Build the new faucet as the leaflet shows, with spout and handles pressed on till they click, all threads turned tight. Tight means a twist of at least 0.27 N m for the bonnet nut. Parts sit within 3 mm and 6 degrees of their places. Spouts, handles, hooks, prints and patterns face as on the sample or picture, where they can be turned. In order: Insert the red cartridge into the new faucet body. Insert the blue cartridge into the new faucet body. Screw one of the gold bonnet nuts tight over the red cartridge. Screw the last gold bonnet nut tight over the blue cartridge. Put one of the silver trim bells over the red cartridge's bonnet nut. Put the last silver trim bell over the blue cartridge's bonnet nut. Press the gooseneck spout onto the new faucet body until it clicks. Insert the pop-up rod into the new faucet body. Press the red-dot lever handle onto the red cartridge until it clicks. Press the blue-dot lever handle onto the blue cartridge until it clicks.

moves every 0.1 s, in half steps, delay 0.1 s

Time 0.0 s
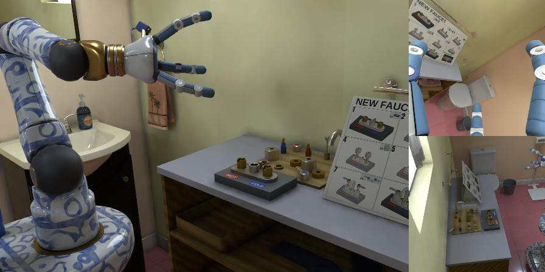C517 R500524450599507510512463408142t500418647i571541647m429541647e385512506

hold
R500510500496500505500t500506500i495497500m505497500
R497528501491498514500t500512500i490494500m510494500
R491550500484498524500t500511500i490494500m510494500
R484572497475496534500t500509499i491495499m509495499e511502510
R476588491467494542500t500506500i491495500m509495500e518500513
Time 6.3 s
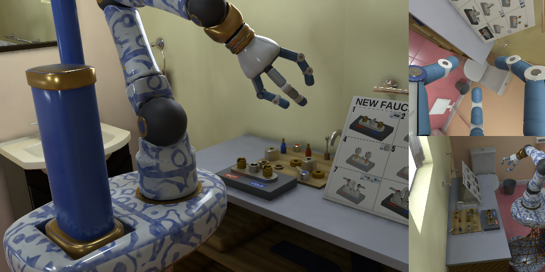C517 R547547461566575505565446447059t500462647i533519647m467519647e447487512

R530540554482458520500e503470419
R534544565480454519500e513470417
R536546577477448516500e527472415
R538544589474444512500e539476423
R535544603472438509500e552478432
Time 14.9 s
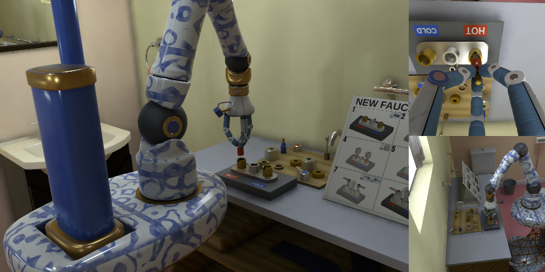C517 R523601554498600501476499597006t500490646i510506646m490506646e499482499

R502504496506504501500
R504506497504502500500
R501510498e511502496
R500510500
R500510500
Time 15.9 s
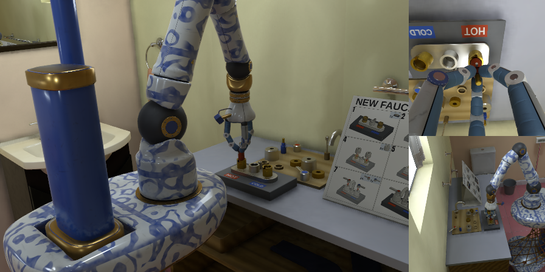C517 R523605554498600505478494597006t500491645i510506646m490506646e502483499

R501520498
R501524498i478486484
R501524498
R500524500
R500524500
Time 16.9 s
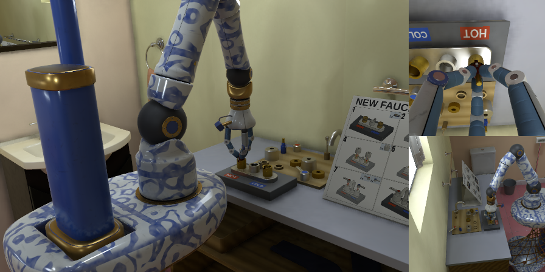C517 R523611553498600505478494597006t500491645i510506646m490507646e505486502

R500524500
R500524500
R501500503500500500500
R500500500
R500502500
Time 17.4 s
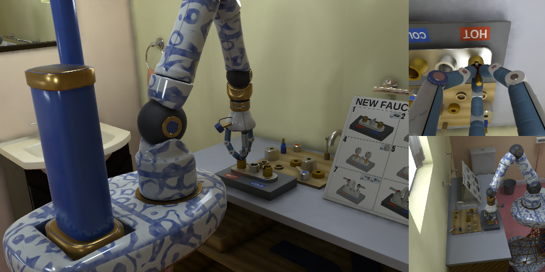C517 R523611554499600506478494597006t500490646i510505646m490506646e505485502

hold
hold
Rm522487484
R500500500
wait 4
Rt500509495i488493493m512493493
R500502500t500501500i499500500m501500500
R500504500t500499500i501500500m499500500
Rt500498500i501501500m499501500
R500504500t500497500i502501500m499501500
Rt500497500i502501500m498501500
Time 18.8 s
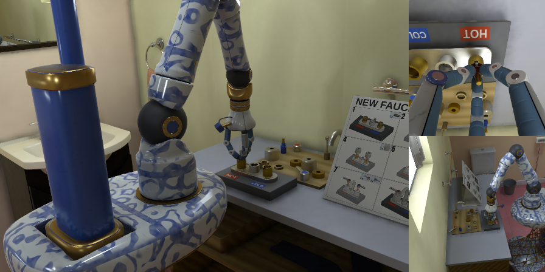C517 R523611553499600506478494597010t500488645i512507646m488507646e505485502

Rt500492501i506503500m494503500
Rt500490501i507504500m493503500
Rt500489502i507504501m493504501
Rt500496501i502501500m497501500
Rt500501500m500500501
Rm501499500
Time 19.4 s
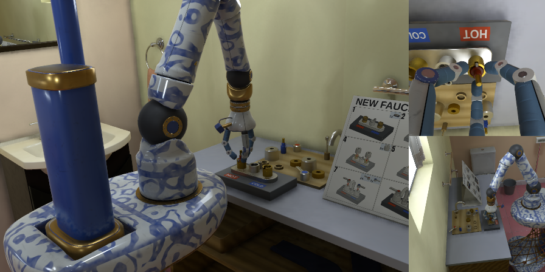C517 R523612553499600506478494597027t500478647i518511646m481511647e505485502

R500490500
R500474500i499500500
R502466501
R506466507498496499500
R521474526498482499500
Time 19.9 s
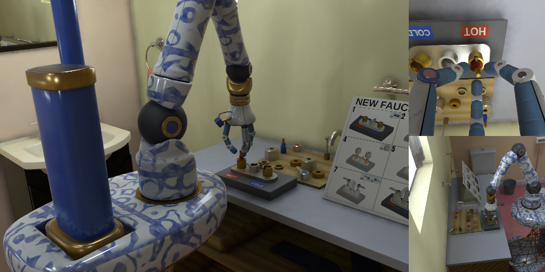C517 R524606554499600505477495597025t500480646i518510646m482510647e502483499

R541486548498466499500
R559496568499446497500
R570502582498424495500
R572506585498412495500
R569508584498410495500
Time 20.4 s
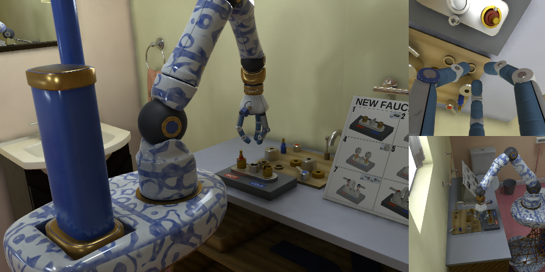C517 R539604572499600502428498569025t500480646i517510646m482510647e517494508

R570510582498408495500
R569512584498406495500
R569514584499412497500
R571516584499420497500
R561518573499438497500
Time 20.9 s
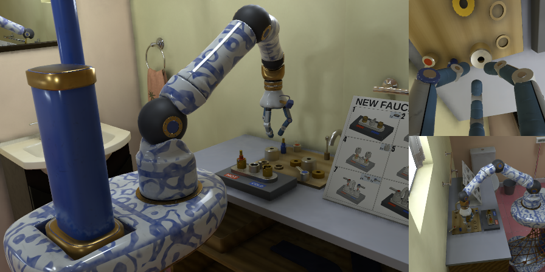C517 R558608594500600499400500494025t500480646i517510646m482510647e532518522

R543520554501458498500
R525516532502478496500
R510506511502492496500
R501500503
hold
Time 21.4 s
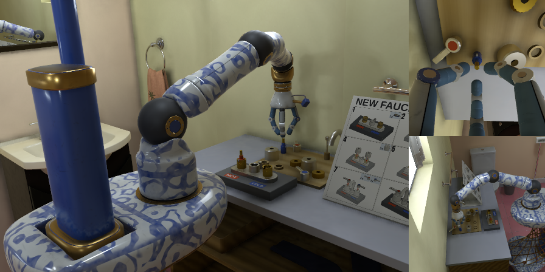C517 R565611602501600499404501474025t500480646i517510646m482510647e533528530

hold
R500512500t500501500i499499500m503499499
R500524500501500503500t500507497i491495496m510494495
R500532500t500501499i498499499m503499499
R500534500t500507497i491494495m509495495
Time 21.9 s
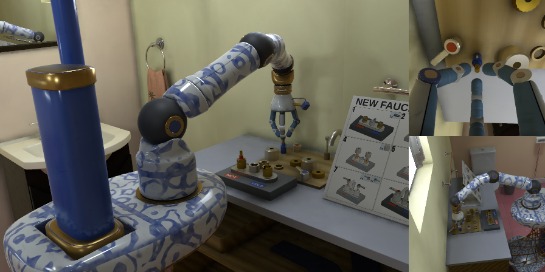C517 R565615602500600500404500474014t500484645i513508644m488507644e534530530

R498530499t500498502i503502503m496502503
R500522500t500503500i496498499m503498499
R500512500t500496502i505503503m494503503
hold
Ri505503502m495503502
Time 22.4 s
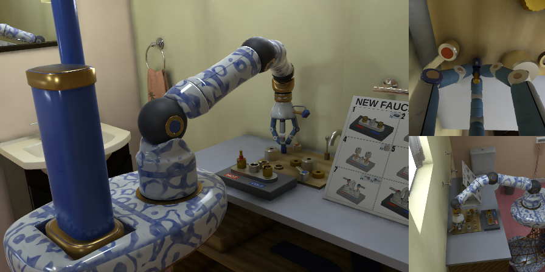C517 R565620602500600500404500474017t500483646i514508646m486508645e535533530

Ri503501501
Rt500502501i498499501m501499501
Rt500504500i496498500m504498500
Rt500505500i495497500
Rt500505500i495497500m505497500
Rt500505500i496497500m504498500
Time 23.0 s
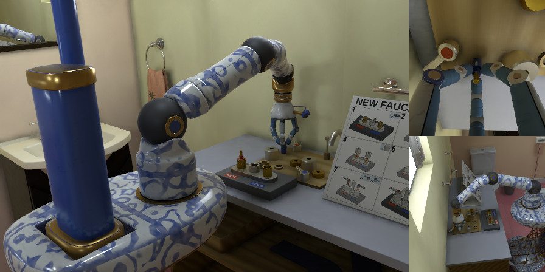C517 R565620602500600500404500474012t500486646i512507647m487507646e535533530

Rt500505500i495497500m504498500
Rt500504498i494496497m505497497
Rt500511494i485491490m514492491
Rt500517489i477487483m522487484
Rt500519489i477486482m523487483
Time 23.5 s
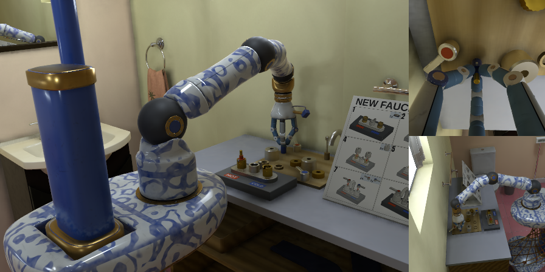C517 R565620602500600500404500474006t500489646i509506647m489506646e535533530

R501496498t500518489
R499482497500502500500
R496466494500508500500t500517490
R490454475500520500500
R483448452500532500500
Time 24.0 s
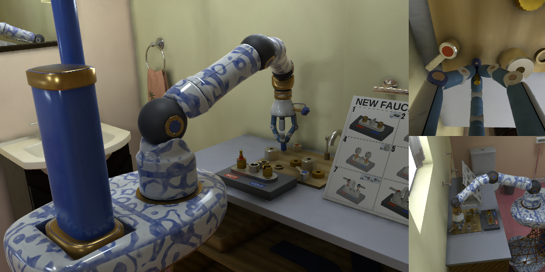C517 R564614600500600500402500481006t500489646i509506647m489506646e534527528

R476450424500548500500
R467458407500562500500
R463468396499574502500e469410425
R462474393499582502500e460418430
R462482393499584502500
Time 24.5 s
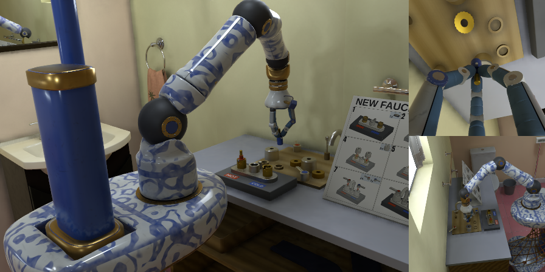C517 R556604578501600501405501532006t500489646i509506647m489506646e527502509

R462486393499584502500
R461488391498582504500
R461492391496576503500
R464498394497568501500
R467502407499556502500
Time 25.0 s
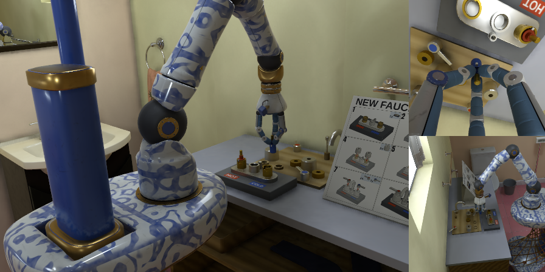C517 R546601549501600500453500588006t500489646i509506647m489506646e509485495

R474506428499538502500
R483508452499522502500
R491506476
R497502492
hold
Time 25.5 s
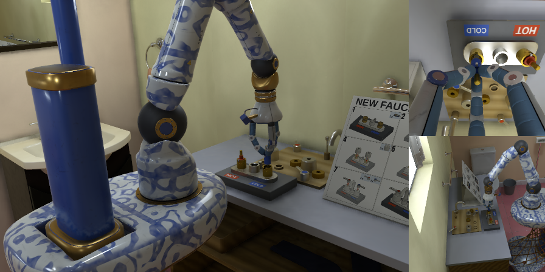C517 R541603535500600500476500597006t500489646i509506647m489506646e503482491

hold
R500502500
R501504498502498501500
R501504498506496501500
R501504498508494502500i477487482m524488483
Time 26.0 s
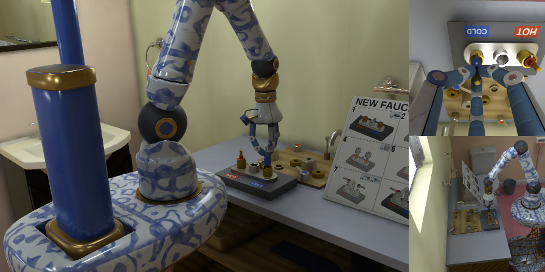C517 R541603535499600501475499597006t500489646i509506647m489506646e503482490

R501506498
R500510500502498501500
R500512500
R500510500
R500512500
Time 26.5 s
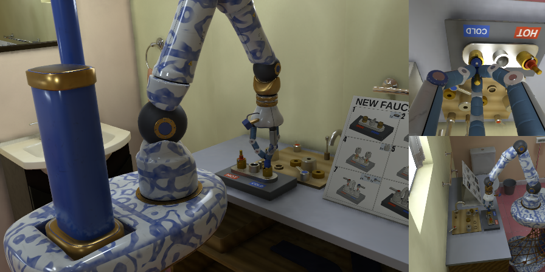C517 R541605535499600504473495596006t500490646i509506646m490506646e505483490

R500516500
R501518498
R501520498
R501520498
R501520498t500515491m523486483
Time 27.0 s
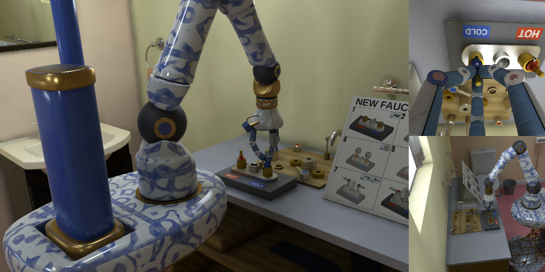C517 R541607535499600505473495596006t500490645i509506646m490507646e507484490

R500522500
R500522500
R501520498
R501520498
R501522498
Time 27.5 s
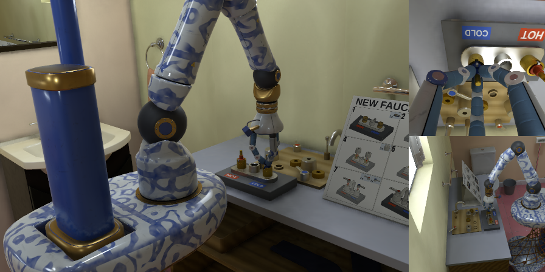C517 R541610535499600505473495596006t500490645i509506646m490507646e509485491

R501522498
R501520498
R500522500
R500524500
R502500501500500500500
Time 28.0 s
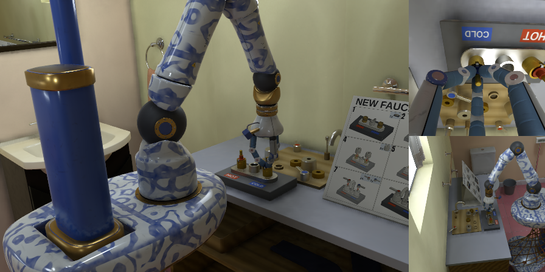C517 R541612535499600505473495596006t500490645i509506646m490507646e510485492

hold
R500502500
Rt500517490i477486483m522487484
hold
hold
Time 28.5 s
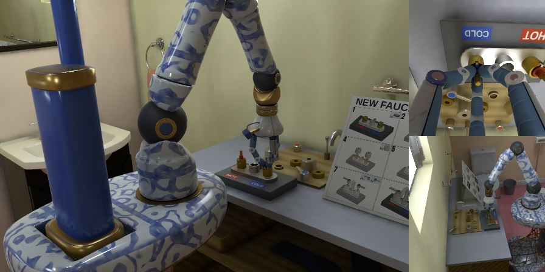C517 R541612535499600505473495596006t500490645i509506646m490506646e509485492

hold
R499506497499500502500
R499510497
R499514497
R499518497
R499522497
R499526497
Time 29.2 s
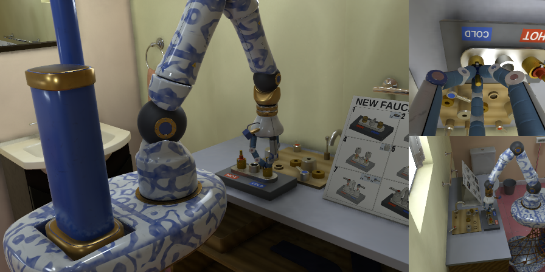C517 R541612535499600505473495596006t500490645i509507646m490507646e510485492

R499530497
R498534499
R502500501500500500500
R502500501497500501500
hold
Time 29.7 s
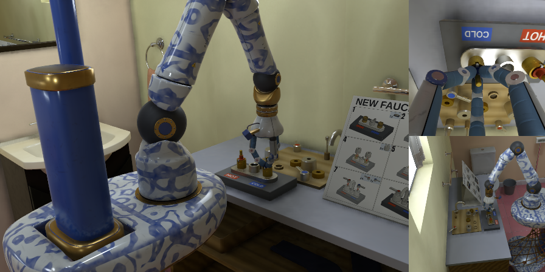C517 R541612535499600506473494596006t500490645i510506646m490507645e509485491

hold
hold
hold
R499494497499500502500
R499486497
R498478499
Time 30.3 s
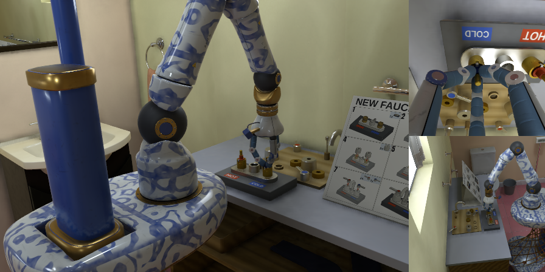C517 R541611535498600504473495596006t500490645i509506646m490506646e509485491

R498474499
R500472500
R500472500
R500474500
R500470500
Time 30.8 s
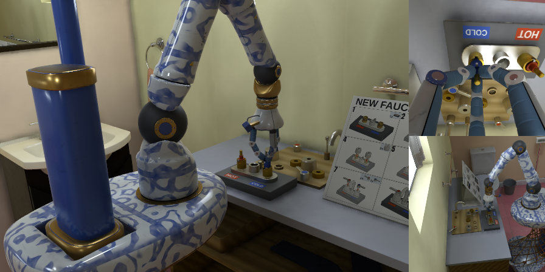C517 R541606535498600504473495596006t500489645i509506646m489506646e505483490

R501478498
R499492497
R500500500
hold
R500502500
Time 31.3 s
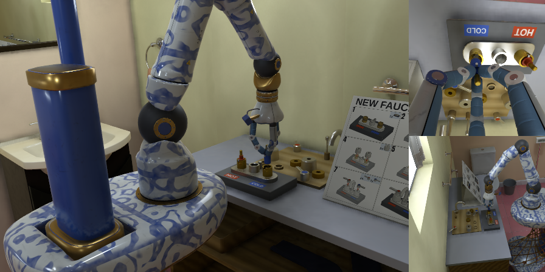C517 R541602535498600504473495596006t500489645i509506646m489506646e503482489

R500506500504498500500
R500510500507498499500
R498510499t500518489i478487484m522487485
R500510500503500499500
R500516500
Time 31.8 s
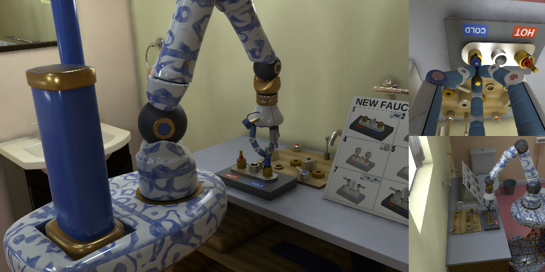C517 R541604535499600508472492596006t500490645i509506646m489506646e504482488

R500516500
R500514500
R500516500
R500518500
R500520500
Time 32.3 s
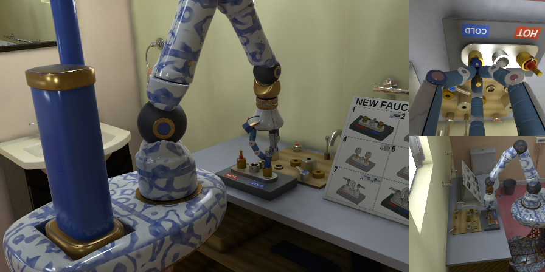C517 R541607535499600508472492596006t500490644i509507646m489507646e506483489

R500522500
R500520500
R500520500
R500520500
R502520501
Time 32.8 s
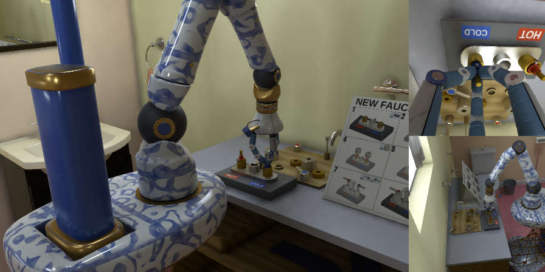C517 R540610535499600508472492596006t500490644i509507646m489507646e508484490

R500520500t500516491i478485484
R500520500
R500522500
R500522500
R499524502
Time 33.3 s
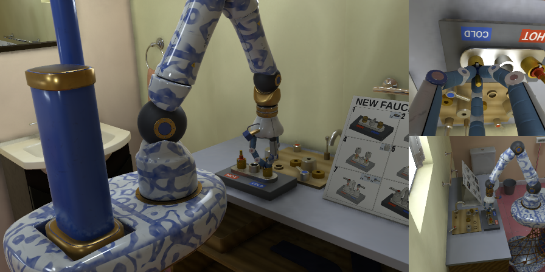C517 R540612535499600508472492596006t500491644i509507646m489507646e510485491

R501528503
R502500501
R502500501
hold
hold
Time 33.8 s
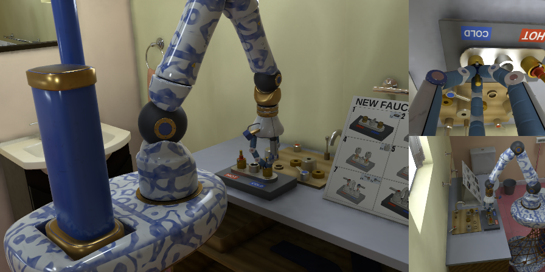C517 R541612535499600508472492596006t500490645i509506646m489506646e509485490

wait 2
R500502500t500511494i484491490m515491491
Rt500503499i496498498m504498498
Rt500499500i501500500m499500500
Rt500498500i501500500m499500500
Rt500497500i502500500m499501500
Rt500497500i503501500m498501500
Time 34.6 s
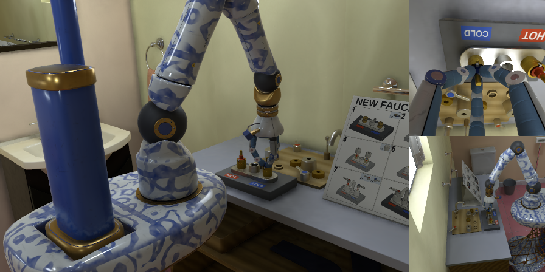C517 R541612535499600508472492596010t500488645i510507646m488507646e509485490

Rt500492501i509504500m494504500
Rt500483501i516508500m487507500
Rt500474502i522511500m483510500
Rt500483501i514507500m488507500
R500500500t500494501i506503501
Ri500500501
